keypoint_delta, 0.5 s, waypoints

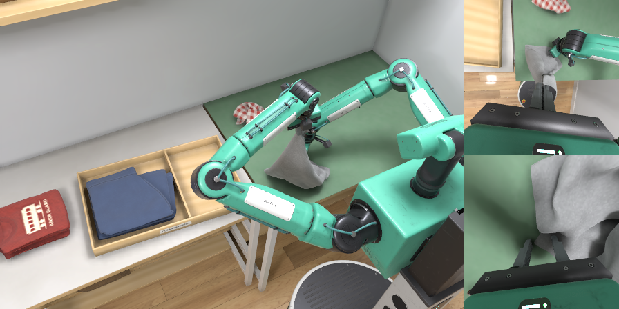R 326 1372 1145, -1 100 0, -38 0 -93, 42. L 252 1024 970, 11 97 23, 93 -18 31, 2. Base. Camera 2166, 2 76 64, 100 -3 0

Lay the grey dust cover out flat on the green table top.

R500502499497500495502500506 L500500500505499501496501499 B500500500
